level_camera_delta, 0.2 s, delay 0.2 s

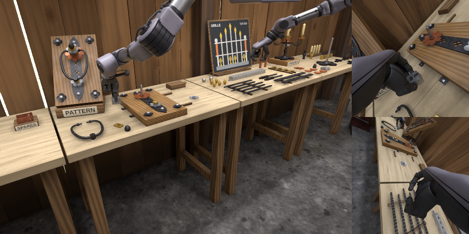R 478 290 1349, 0 100 0, -99 0 12, 7, tips 15 31 109, 22 61 110, 5 44 74, -11 40 66, -27 37 60. L -312 394 1067, -1 100 2, 26 2 -97, 21, tips 15 -28 124, 22 -63 125, 5 -63 125, -12 -42 56, -28 -40 51. Base. Camera 1323, -1 43 90, 100 3 0

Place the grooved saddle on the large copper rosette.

R500500500500500500499t500501500i500500500m500500499r500500499l500501499 L544466588500485501485t502479494i499511497m500510496r500500500l500500500
